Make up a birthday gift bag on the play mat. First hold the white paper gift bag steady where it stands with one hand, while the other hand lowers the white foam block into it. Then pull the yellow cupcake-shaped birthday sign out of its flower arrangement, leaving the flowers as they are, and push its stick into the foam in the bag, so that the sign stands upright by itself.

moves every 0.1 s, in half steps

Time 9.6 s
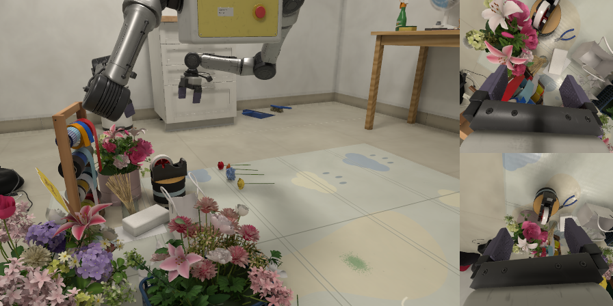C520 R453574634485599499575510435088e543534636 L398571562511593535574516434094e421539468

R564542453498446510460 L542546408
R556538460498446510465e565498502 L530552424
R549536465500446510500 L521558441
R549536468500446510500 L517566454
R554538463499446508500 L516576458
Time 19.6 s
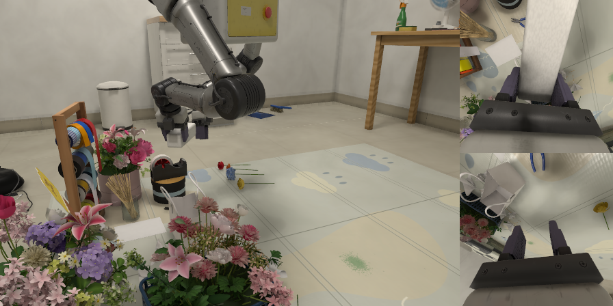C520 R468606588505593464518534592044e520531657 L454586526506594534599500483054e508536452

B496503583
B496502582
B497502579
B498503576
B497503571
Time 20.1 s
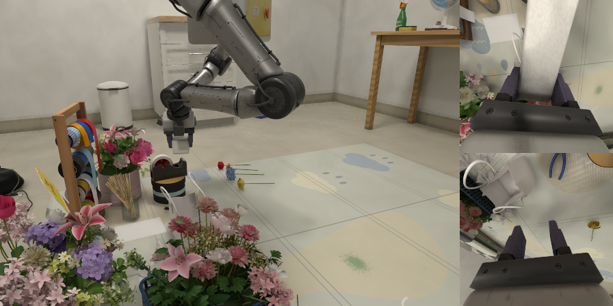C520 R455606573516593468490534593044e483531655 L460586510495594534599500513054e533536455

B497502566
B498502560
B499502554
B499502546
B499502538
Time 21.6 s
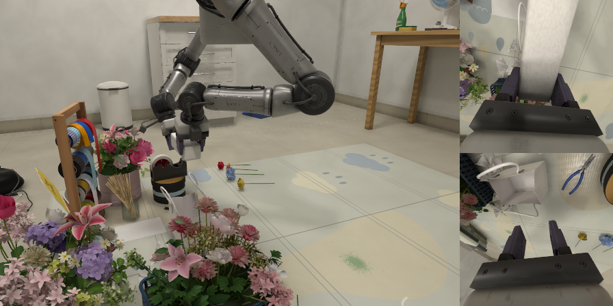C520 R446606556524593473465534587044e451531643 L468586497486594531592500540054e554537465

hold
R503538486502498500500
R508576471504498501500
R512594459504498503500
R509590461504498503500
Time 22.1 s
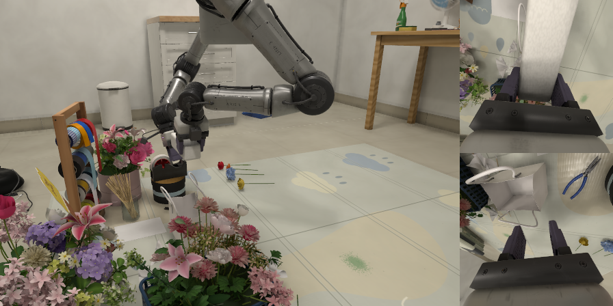C520 R447618552524594475463532587044e452538634 L468586497486594531592500540054e554537465

R508586467506498503500
R507580473506498503500e504534436
R506568477504498503500
R504552480
R503536486502498500500
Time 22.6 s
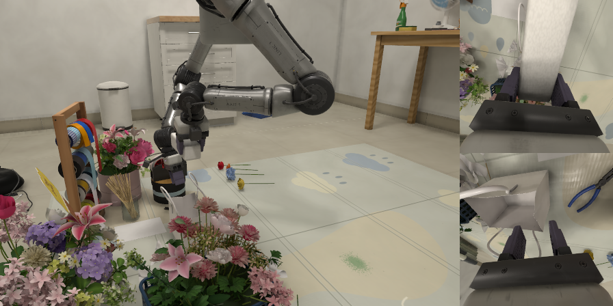C520 R449637545523595479461529588044e454546619 L468586497486594531592500540054e554536465

R503522493
hold
hold
R498500502
R498500500
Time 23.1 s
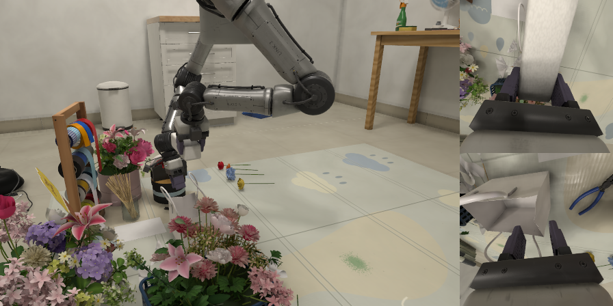C520 R450641543523595480461528588044e454548616 L468586497486594531592500540054e554536465

R500504498
R501530496502502502500
R501558496504502503500
R503562496
R502550498502500500460
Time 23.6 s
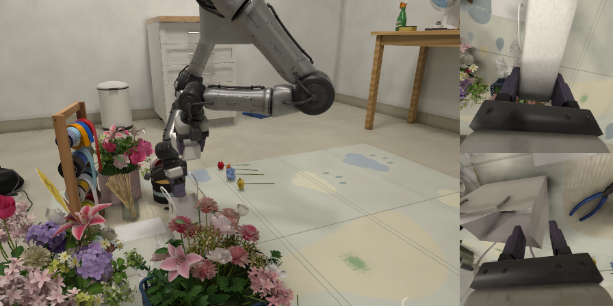C520 R450651543522596481461526588044e457551609 L468586497486594531592500540054e554537465

R500528502502500500460
R498510502500500502460
hold
R499500504500500500460
hold
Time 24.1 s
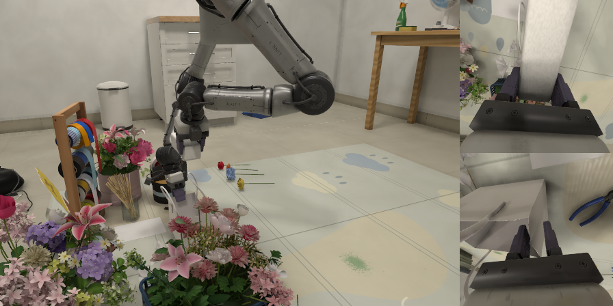C520 R450654543521596482461526588022e458552606 L468586497486594531592500540054e554536465

hold
hold
hold
hold
L500504498498500498500
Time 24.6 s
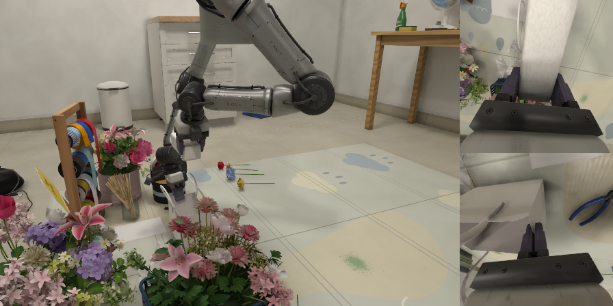C520 R450654543521596482461526588002e458552606 L468586497486594531592500540054e554536465

R500504498 L502522488486500489500
R500508498498500500500 L502542478473502479500
R500508502489500494500 L501552476468502474500
R497508506478500490500 L501554474467502471500
R499508506470502486500 L502556476468502474500e453536510
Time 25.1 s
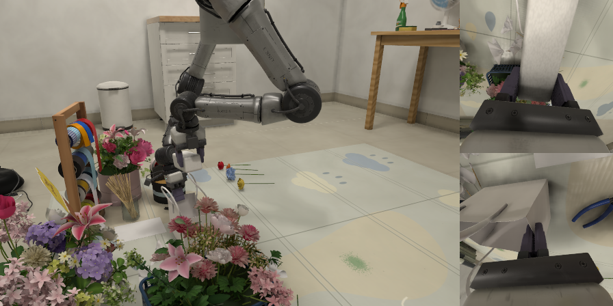C520 R450655543525593474462534586002e459552607 L469597492504599510592492539054e546543469

R499508504470502486500 L504558478470502476500e454532506
R500506500472500489500 L505564483473502481500e460526507
R503506496475500491500 L506566491478502486500
R503504496483500493500 L506564499483502491500
R502504498489502496500 L506560503489502494500
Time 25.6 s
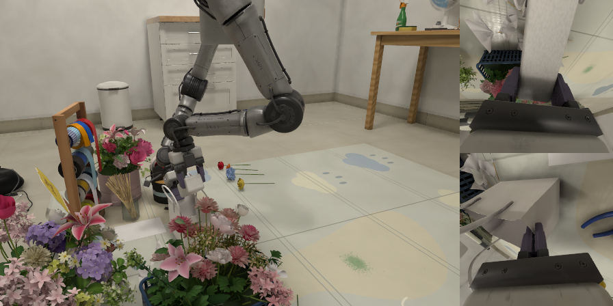C520 R449655543534582454467557575002e462554608 L470614489520597487590486540054e537550471

L504550503493502497500
R500504498498500500500 L502538502494502497500
L502526502496500499500
L502516500496500499500e492504499
L502508500
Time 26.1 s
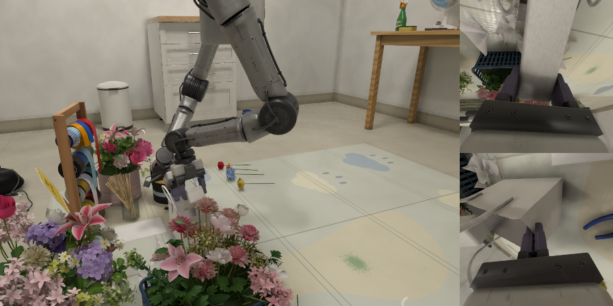C520 R449655543535580452467559574002e463554607 L471623489522596482590486540054e534552473

hold
hold
hold
hold
hold
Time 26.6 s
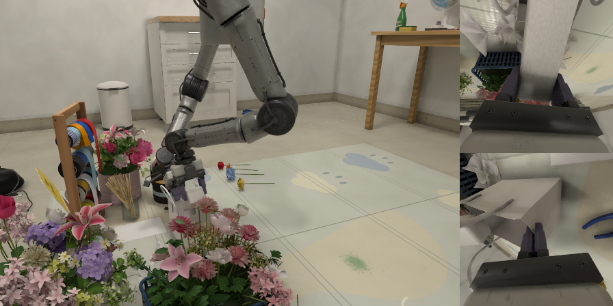C520 R449655544535580452467559574002e463554607 L471624490523596482591486540054e533552473

L501500496
L499500496
hold
hold
hold
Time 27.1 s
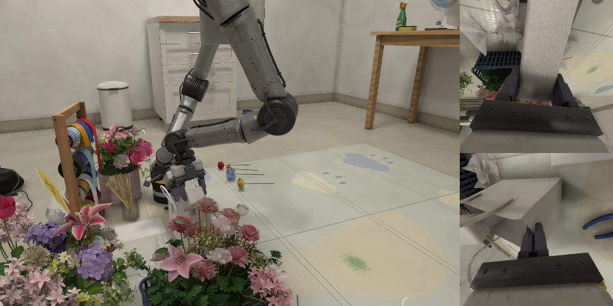C520 R449655544535580452467559574002e463554607 L471624489523596482591486540054e533552473

R503506496 L496524524503498496500
R503506494 L491548547508496491500
R505506495 L484556562510494490500
L482554564514492490500
R505506497 L482552564516490489500
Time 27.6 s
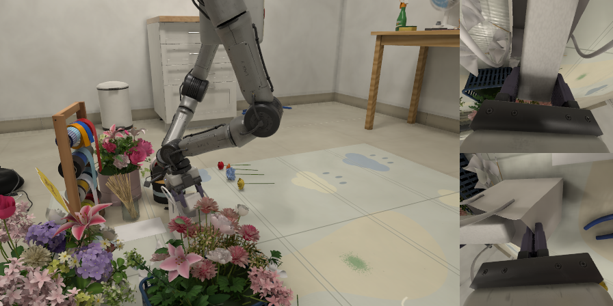C520 R450655543534580451467559574002e463554607 L468636503531595491587476543054e524555481

L483552558518488489500e443516530
L485556548517490495500
L487558536514494503500
L490550521509500508500
L490540508504504513500
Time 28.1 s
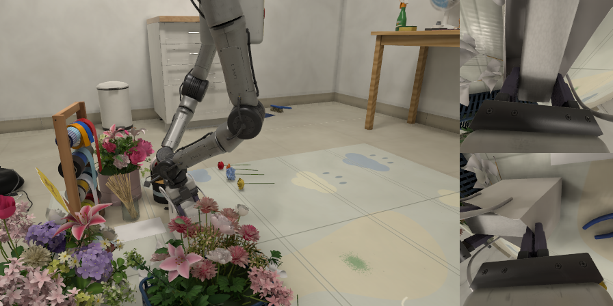C520 R450655543534581452467558574002e463554607 L465649512532595503584470545054e512558487

L493540503501506516500
L498544502498506522500
L502544502496504530500
L506542503496504534500
L507536505496502530500
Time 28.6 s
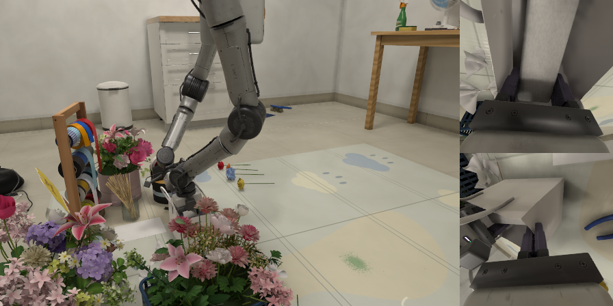C520 R450655542534580451467559574002e463554607 L464660513511599500591490541054e513558487

L503528505498502522532
L499514504498500512500
L497504504499500506500
hold
hold
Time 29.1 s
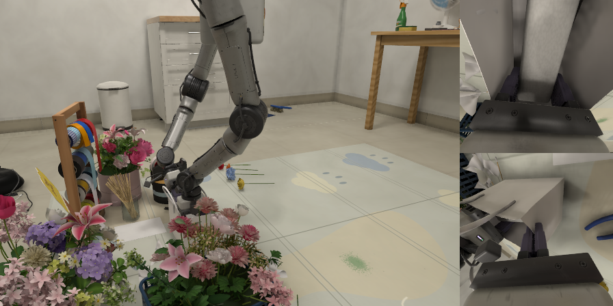C520 R450655542534580451467559574002e463554607 L466664513501600499592500540054e514558487

hold
hold
hold
hold
hold
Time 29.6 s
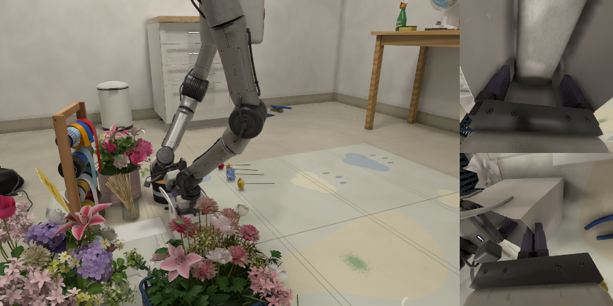C520 R450655542534580451467559574002e463554607 L465664514501600499592500540086e514558487

hold
hold
L498468498500500500490e524494490
L501434496500500500490e549486487
R505506495502500500500 L503412496498500500490e563482489
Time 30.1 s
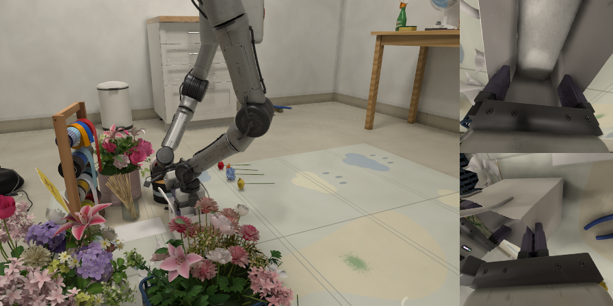C520 R450655543534580451467559574002e463554607 L465655514501600499591500540086e519557486

R505506493504500501500 L505404497e560480495
R505506495506500503500 L502398498e558478497
R505508493507500503500 L498394498500500500463e551476499
R508508491508500501500 L496396491500500498500e543480500
R508508489508500501540 L493400484500498498500e531484498
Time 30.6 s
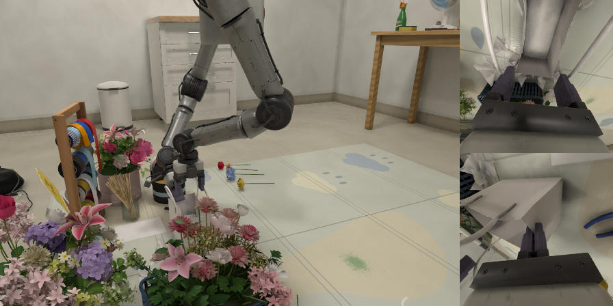C520 R450655542533583456466554577002e462554607 L464628513501600499591500541067e533551485

R508508491504500501540 L481410472501498496500e516494493
R507508493502500500540e495500493 L471420460503498494500e498502489
R505508493500500500540 L455430445505496493500e478514486
R503504493500500500540 L445438435505494493500e463520481
R500500498500500500538 L438446429506494491500e450526476
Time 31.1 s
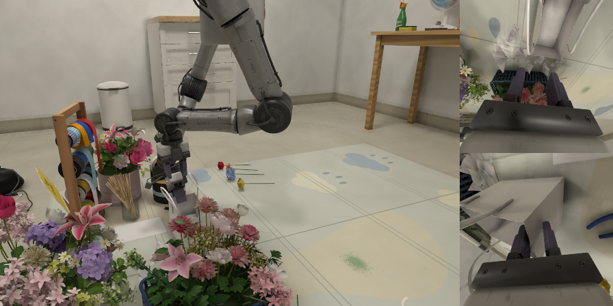C520 R451656540532584457466553578029e461554606 L454608500506600503590493544040e531552481

L436448429506496491500
L434448431506496491500
R500498502 L436450431506494491500
R500488500 L436450429506494491500
R500472502 L438450429506496491500e420520461
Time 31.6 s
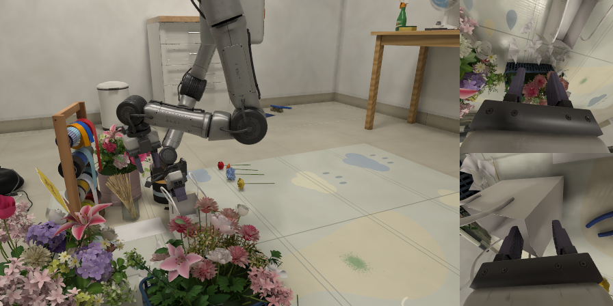C520 R451655541532584457466553578053e461553607 L438596483513599509587484547040e513559476

R494458511 L446456441505496493500e427512413
R490450519 L456466453505496495500e436496362
R490446521 L463472456503496494500e442484355
R486440532 L459466448503496494500e434474365
R477434555 L446456439505496493500e421464377
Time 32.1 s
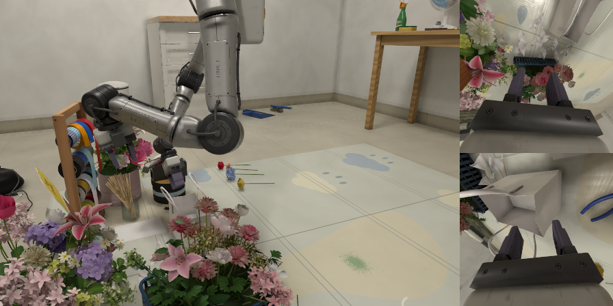C520 R448640547532584457466553578053e457547621 L425585467519597514584477549040e495558445

R472430574502500500500 L437448433508494491500e417454389
R473428580506498501500 L433448434508494491500e422448404
R485430581507498503500 L435448433508494491500e428446419
R497430581511500504500 L436448429508496491500e430444430
R505430580513500505500 L440448428508496491500e432442438
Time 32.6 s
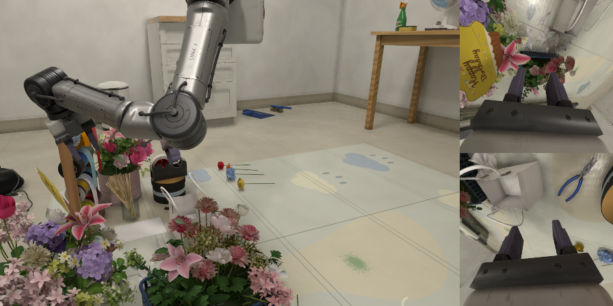C520 R444621568530588463464546581053e456533644 L407570449526594521579466551040e474544420

R507430583515500505500 L440448428506494491500e435440443
R504434578515500507500 L439460434505494493500e440440450
R501442569513500507500 L440476442505496495500e447440457
R502456553509498504500 L450500452505498497500e457450470
R504472535506498501500 L462520464502498498500e466464484
